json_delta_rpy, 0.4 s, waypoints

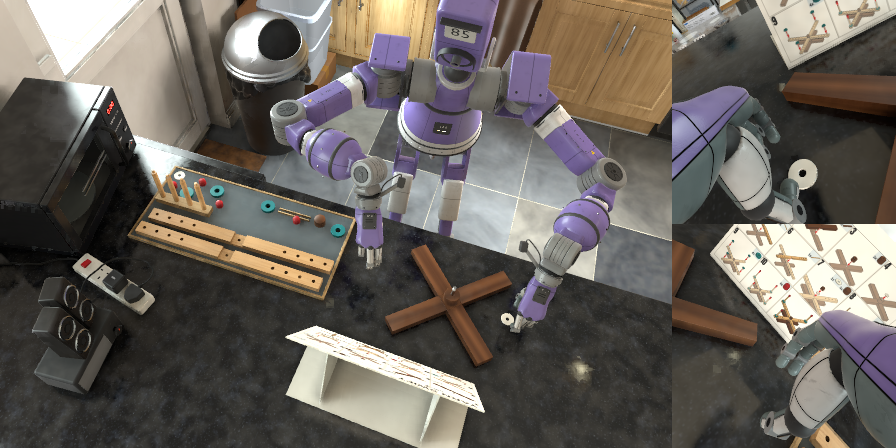R 538 -150 133, 0 0 -100, 98 17 1, 51, tips 15 14 124, 24 79 125, 6 80 125, -10 41 66. L 603 236 32, -2 -17 -99, -99 16 0, 28, tips 16 -18 107, 16 -78 110, 6 -44 75, -10 -40 66. Base. Camera 1288 -120 1345, -56 -9 -82, -18 98 1

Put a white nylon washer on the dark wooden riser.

{"right": {"position": {"x": 0.1, "y": 0.3, "z": -0.1}, "thumb": {"thumb_x": 0.1, "thumb_y": 0.5, "thumb_z": 0.0}, "index": {"index_x": 0.0, "index_y": -0.3, "index_z": 0.0}, "ring": {"ring_x": 0.0, "ring_y": -0.1, "ring_z": -0.4}}, "left": {"position": {"x": -0.1, "y": 0.1, "z": -0.1}, "rotation": {"roll": 0.1, "pitch": 0.0, "yaw": 0.0}, "grip": 0.24, "thumb": {"thumb_x": -0.2, "thumb_y": -4.6, "thumb_z": -1.9}, "index": {"index_x": -0.1, "index_y": 2.1, "index_z": -0.7}, "middle": {"middle_x": 0.0, "middle_y": 0.0, "middle_z": -3.7}, "ring": {"ring_x": 0.0, "ring_y": 0.0, "ring_z": -1.9}}, "base": {"forward": 0.0, "left": -0.2, "turn_left": 0.0}}
